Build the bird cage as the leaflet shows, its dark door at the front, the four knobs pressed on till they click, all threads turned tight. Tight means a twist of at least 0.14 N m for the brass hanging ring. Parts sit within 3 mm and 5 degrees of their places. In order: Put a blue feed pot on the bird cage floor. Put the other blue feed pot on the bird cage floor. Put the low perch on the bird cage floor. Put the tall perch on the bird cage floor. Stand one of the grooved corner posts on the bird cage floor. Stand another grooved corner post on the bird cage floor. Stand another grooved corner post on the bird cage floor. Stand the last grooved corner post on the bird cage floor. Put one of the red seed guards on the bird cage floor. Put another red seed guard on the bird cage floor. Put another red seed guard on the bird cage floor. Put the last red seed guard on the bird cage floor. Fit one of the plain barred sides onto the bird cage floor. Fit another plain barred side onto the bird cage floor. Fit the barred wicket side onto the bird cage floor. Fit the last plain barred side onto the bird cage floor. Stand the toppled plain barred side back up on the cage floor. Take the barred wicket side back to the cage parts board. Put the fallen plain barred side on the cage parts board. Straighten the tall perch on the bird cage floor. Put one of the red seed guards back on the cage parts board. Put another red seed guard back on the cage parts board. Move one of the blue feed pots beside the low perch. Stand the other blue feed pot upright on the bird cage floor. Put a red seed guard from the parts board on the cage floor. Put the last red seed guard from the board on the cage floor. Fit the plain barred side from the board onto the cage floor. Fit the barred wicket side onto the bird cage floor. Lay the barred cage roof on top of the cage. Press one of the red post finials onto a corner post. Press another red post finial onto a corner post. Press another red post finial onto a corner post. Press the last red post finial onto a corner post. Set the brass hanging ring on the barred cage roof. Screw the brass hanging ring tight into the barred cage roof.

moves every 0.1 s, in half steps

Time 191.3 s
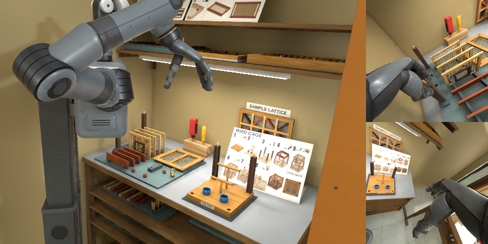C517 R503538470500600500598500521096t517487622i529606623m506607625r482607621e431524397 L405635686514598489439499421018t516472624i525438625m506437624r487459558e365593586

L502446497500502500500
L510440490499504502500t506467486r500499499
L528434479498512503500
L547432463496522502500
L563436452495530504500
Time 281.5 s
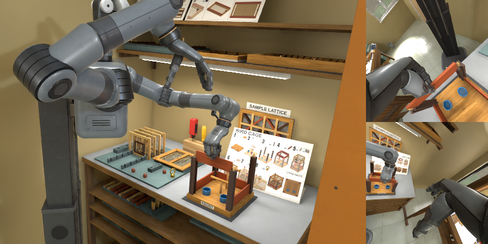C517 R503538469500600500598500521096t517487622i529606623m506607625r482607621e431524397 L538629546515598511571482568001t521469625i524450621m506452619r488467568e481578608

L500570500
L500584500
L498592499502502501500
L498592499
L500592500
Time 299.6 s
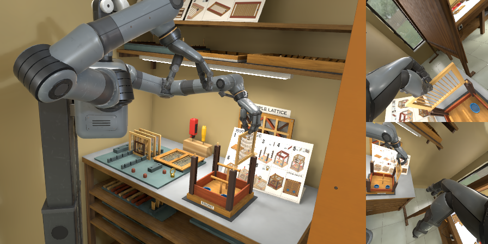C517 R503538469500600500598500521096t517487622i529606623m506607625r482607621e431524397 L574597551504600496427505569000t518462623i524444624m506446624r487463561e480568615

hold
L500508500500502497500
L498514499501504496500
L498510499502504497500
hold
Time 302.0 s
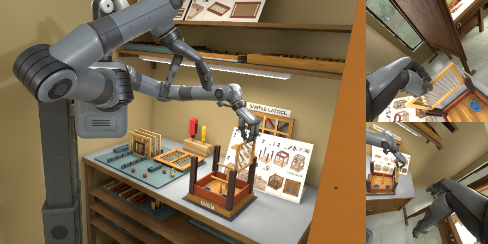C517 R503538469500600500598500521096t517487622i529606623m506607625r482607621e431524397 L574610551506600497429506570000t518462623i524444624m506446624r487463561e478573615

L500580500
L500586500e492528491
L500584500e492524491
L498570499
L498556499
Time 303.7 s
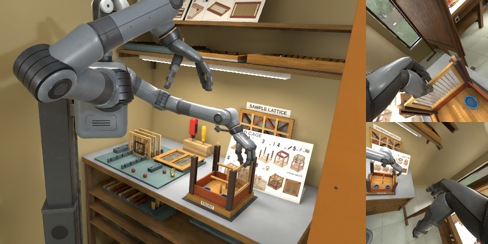C517 R503538469500600500598500521096t517487622i529606623m506607625r482607621e431524397 L574636551506600497429506571006t518465624i525441625m506444625r487463561e476583610

Lt500505500i501494500m500493500r500499501
Lt500506500i501494500m500493500r500498503
Lt499505500i500496500r500498504
Lt499502500i500499500r500498504
L500496500
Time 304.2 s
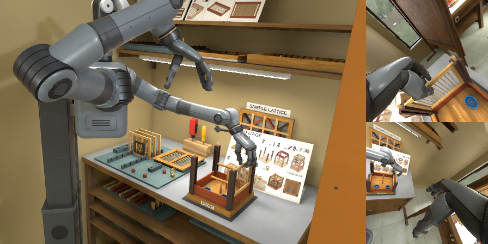C517 R503538469500600500598500521096t517487622i529606623m506607625r482607621e431524397 L574636551506600497429506571018t517470624i525436625m506436625r487461565e476583610

L500478500
L498460503
L481456518498494499500
L464464538495488496500
L445480561495482494500
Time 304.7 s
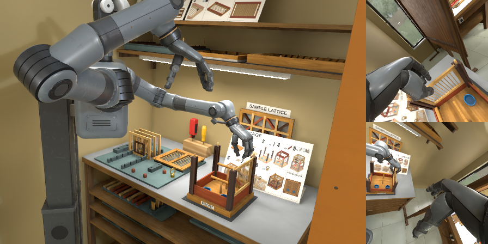C517 R503538469500600500598500521096t517487622i529606623m506607625r482607621e431524397 L569627557508600496425509566018t517470624i525436625m506436625r487460566e471581617

L431496576495478494500
L426508582495476494500
L426512582493474492500
L428514581495472494500
L430514580496472495500
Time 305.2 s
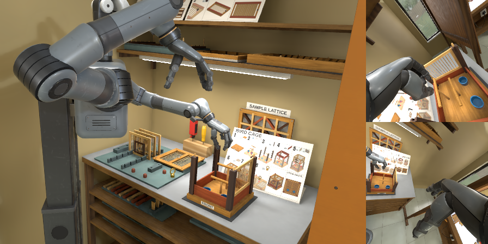C517 R503538470500600500598500521096t517487622i529606623m506607625r482607621e431524397 L549629579517598494412518545018t517470624i525436625m506436625r487460566e442583632

L430514580496472495500
L431512583498470496500
L430512585498470496500
L431512586500468497500
L432512584500468497500
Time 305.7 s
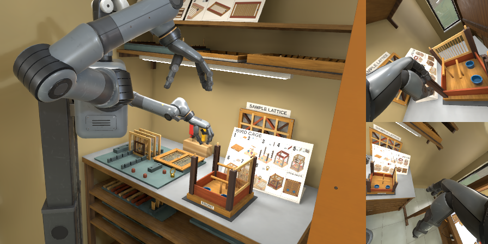C517 R503538470500600500598500521096t517487622i529606623m506607625r482607621e431524397 L530631602522597497404523518018t517470624i525436625m506436625r487460566e414580636

L434510583498468499500
L434512586500468500500
L434512586502468501500
L434512586502466501500
L433512587502466501500
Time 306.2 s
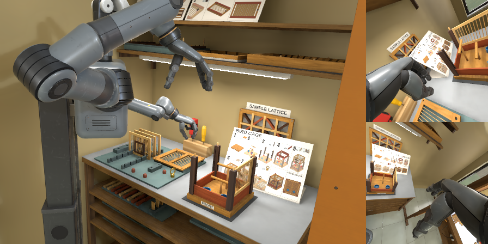C517 R503538470500600500598500521096t517487622i529606623m506607625r482607621e431524397 L512634625523597504403523488018t517470624i525436625m506436625r487460566e392578630

L432514589500466503500
L433514587500468503500
L431514586499468504500
L431512586499468504500
L431512583499470504500e465490477
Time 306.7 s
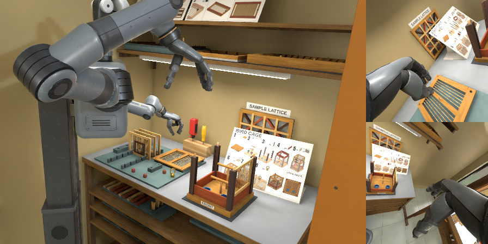C517 R503538469500600500598500521096t517487622i529606623m506607625r482607621e431524397 L493637648518598509411520460018t517470624i525436625m506436625r487460566e377577621

L429510582498470506500e469484482
L429506582498470506500e474482485
L430506580496472505500e478482489
L429506579495474506500e482482491
L427504578495474506500e486480495
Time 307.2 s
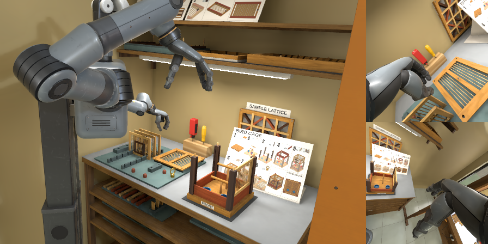C517 R503538469500600500598500521096t517487622i529606623m506607625r482607621e431524397 L473639671511599509423514437018t517470624i525436625m506436625r487460566e370572617

L427504578495474506500
L428506576494474508500
L432510572494478508500
L440516560495482506500
L463526537498488503500
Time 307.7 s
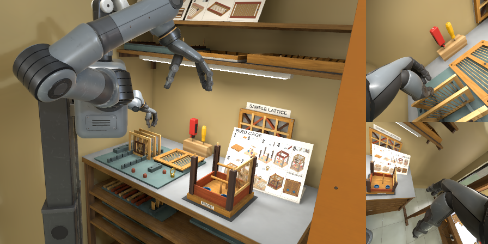C517 R503538470500600500598500521096t517487622i529606623m506607625r482607621e431524397 L455642689504600505437506422018t517470624i525436625m506436625r487460566e368566618

L485528516
L496518505502498501500
hold
hold
hold
hold
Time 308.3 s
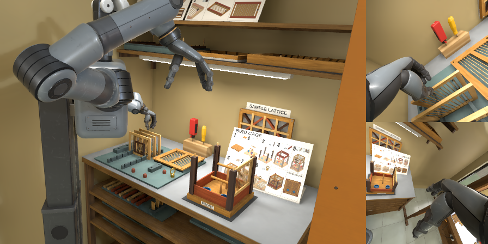C517 R503538469500600500598500521096t517487622i529606623m506607625r482607621e431524397 L454645690503600505438506421018t517470624i525436625m506436625r487460566e369569618

L500518500
L500536500
L500538500
L500530500
L501518498
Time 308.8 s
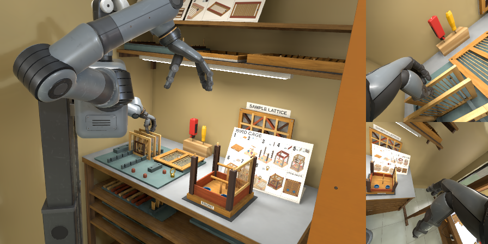C517 R503538470500600500598500521096t517487622i529606623m506607625r482607621e431524397 L454653690503600505438506422018t517470624i525436625m506436625r487460566e371574617

hold
hold
hold
Lt500494500i500505500m500505500
hold
Lt500494500i500505500m500505500
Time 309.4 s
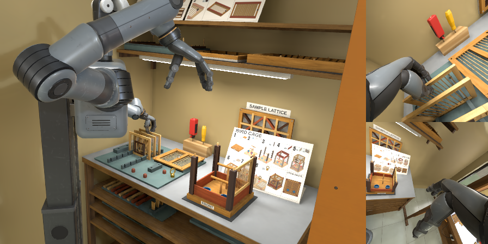C517 R503538470500600500598500521096t517487622i529606623m506607625r482607621e431524397 L454653690503600505438506422010t517466624i525439625m506440625r487460566e371575617

Lt500495500i500505500m500506500
Lt500495500i500505500m500506500
Lt500500499i499505500m500501500
Lt501493498i500503499m500504498
Lt502480492i499508496m500509495r500499498
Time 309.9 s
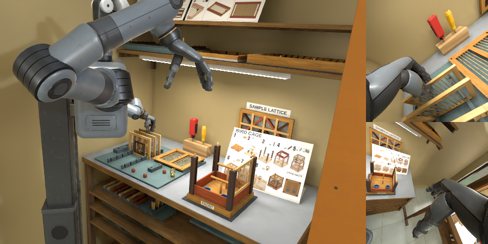C517 R503538469500600500598500521096t517487622i529606623m506607625r482607621e431524397 L454653690503600505438506422004t516465624i524444625m506444625r487460566e371574617

Lt504468486i499513494m500514492r500500497
Lt505466484i499516493m500516491
Lt505468484r500500497
Lr500500497
hold
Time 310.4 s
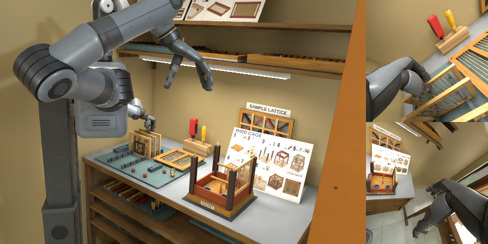C517 R503538470500600500598500521096t517487622i529606623m506607625r482607621e431524397 L454653690503600505438506422001t516461623i524444625m506444625r487460562e371575617

Lr500500497
hold
Lt506469485r500504501
Lr500503501
Lr500503501
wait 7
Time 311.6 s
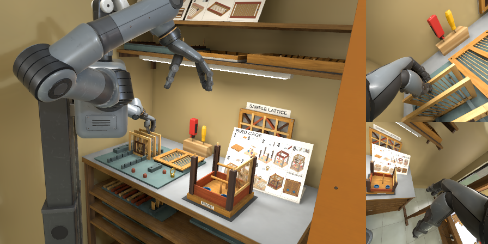C517 R503538470500600500598500521096t517487622i529606623m506607625r482607621e431524397 L454653690503600505438506422001t516461623i524444625m506444625r487464560e371575617

L500480500
L501458498e490464510
L510446490e490460510
L523442479e494468508
L546444465500502500500e501484508
